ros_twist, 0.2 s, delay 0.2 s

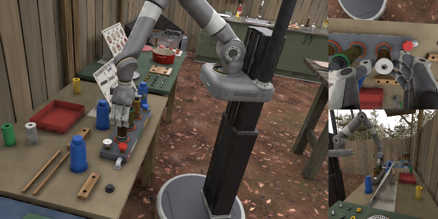R 552 97 154, 0 0 -100, 34 94 0, 42, tips 0 -32 175, 30 28 178, 0 34 178, -30 27 178. Base. Camera 595 1159 813, -19 -86 -48, -98 15 12

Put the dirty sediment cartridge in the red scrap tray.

twist: {linear: {x: 0.000, y: -0.001, z: 0.231}, angular: {x: 0.00, y: 0.00, z: 0.00}}
gripper: {position: 0.027}
thumb: {thumb_x: 0.000, thumb_y: 0.000, thumb_z: 0.000}
index: {index_x: 0.000, index_y: -0.008, index_z: -0.002}
middle: {middle_x: 0.000, middle_y: 0.000, middle_z: 0.000}
ring: {ring_x: 0.000, ring_y: 0.000, ring_z: 0.000}
cmd_vel: {linear: {x: 0.000, y: 0.000}, angular: {z: 0.00}}
